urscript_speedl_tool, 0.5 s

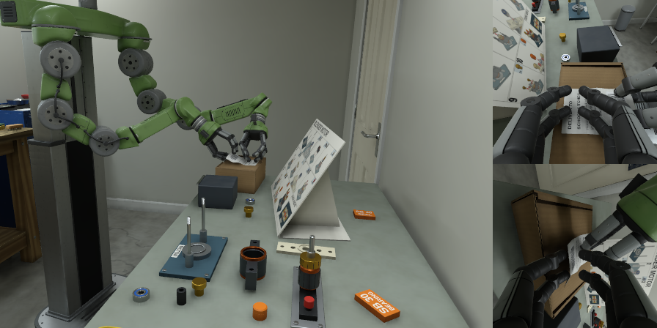R -45 315 1336, 77 62 -17, 61 -78 -14, 17, tips 18 -19 146, 18 14 146, -18 13 146, -18 -17 147. L 31 320 1314, -13 70 -70, -97 4 23, 10, tips 18 13 147, 18 -13 147, -18 -13 147, -18 13 147. Base. Camera 432, 1 26 97, 100 -3 0

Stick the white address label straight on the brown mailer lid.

speedl(in_tool([0.001, -0.011, -0.012, 0.22, 0.00, 0.00]), a=5) # right
rq_move(208) # right
set_thumb([0.000, -0.002, 0.000]) # right
set_index([0.000, 0.013, 0.001]) # right
set_middle([0.000, 0.013, 0.001]) # right
set_ring([0.000, -0.010, 0.000]) # right
speedl(in_tool([0.000, 0.002, -0.001, 0.00, 0.00, 0.00]), a=5) # left
rq_move(234) # left
set_thumb([0.000, 0.000, 0.000]) # left
set_index([0.000, 0.000, 0.000]) # left
set_middle([0.000, 0.002, 0.000]) # left
set_ring([0.000, 0.000, 0.000]) # left
set_base([0.000, 0.000, 0.000])
